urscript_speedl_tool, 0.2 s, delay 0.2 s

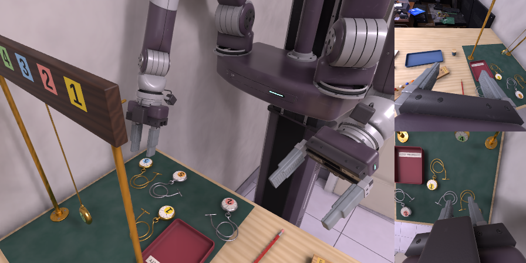R -141 425 555, -17 93 -33, -92 -2 40, 38. L 168 324 295, -71 53 -46, -53 3 85, 94. Camera 551, 0 55 83, 100 0 0

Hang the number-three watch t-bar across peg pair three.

speedl(in_tool([-0.091, -0.009, 0.112, 0.02, -0.10, -0.07]), a=5) # right
rq_move(152) # right
speedl(in_tool([0.000, 0.000, 0.000, 0.00, 0.00, 0.00]), a=5) # left
rq_move(0) # left
